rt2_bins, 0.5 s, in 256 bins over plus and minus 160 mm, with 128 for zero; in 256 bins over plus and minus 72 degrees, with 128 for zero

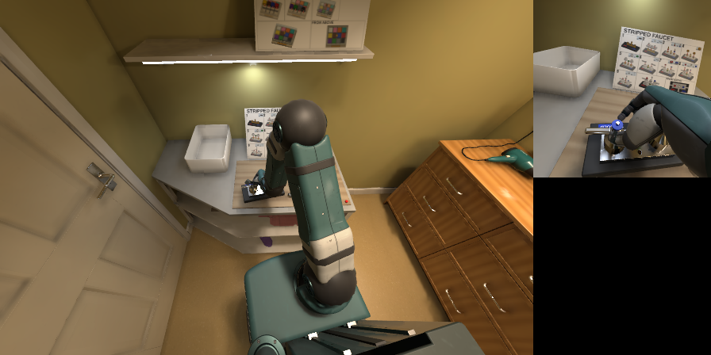R 545 111 109, 25 47 -85, 90 -43 3, 14, tips 15 26 125, 15 67 126, 6 44 70. Base. Head -12 52. Camera 13 157 821, 61 -13 -78, -21 -98 0

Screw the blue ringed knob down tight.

0 128 131 129 63 153 206 219 128 128 128 128 128 128 128 127 130 128 128 128 128 128
